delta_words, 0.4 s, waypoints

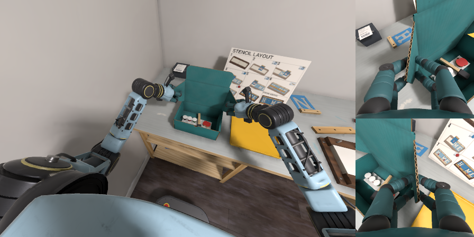R 257 410 409, -18 59 79, 95 -9 29, 0, tips 19 -7 131, 19 6 130, -19 7 130, -19 -7 129. L -2 410 498, 58 58 57, 61 14 -78, 0, tips 18 7 131, 19 -7 131, -19 -8 131, -19 6 130. Base. Camera 568, 0 78 63, 100 0 0

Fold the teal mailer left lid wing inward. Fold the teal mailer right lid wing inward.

R left 23 down 9 near 8 tipaway 6 cw 16 tipleft 7t500512494i500484492m500483491r500515492 L right 11 down 7 near 20 tipaway 1 ccw 18 tipright 8t500488495i500519489m500519489r500484492 B501499500
